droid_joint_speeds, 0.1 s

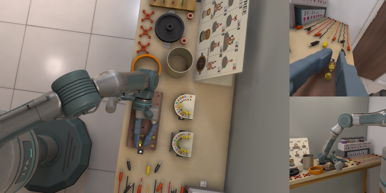R joints -34 84 67 127 -90 152, 555 118 48, 1 -95 -30, -100 -3 6, 15. Torso joints 380. Base. Camera 559 135 1301, 0 13 -99, 99 13 1

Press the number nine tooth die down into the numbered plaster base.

[0.00, 0.07, -0.07, 0.00, 0.00, 0.00, 0.84, 0.000, 0.000, 0.000, 0.00]
